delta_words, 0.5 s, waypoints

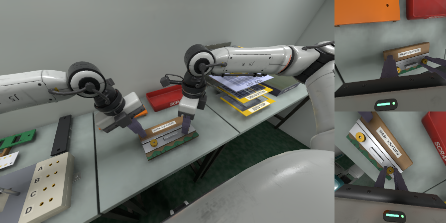R 75 356 280, 0 100 0, 36 0 93, 26. L -95 359 254, 28 95 15, 84 -32 44, 0. Base. Camera 403, 0 69 72, 100 0 0

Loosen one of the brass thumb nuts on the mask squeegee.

R right 0 ccw 6 open 11 L down 5 tipaway 0 B500500500
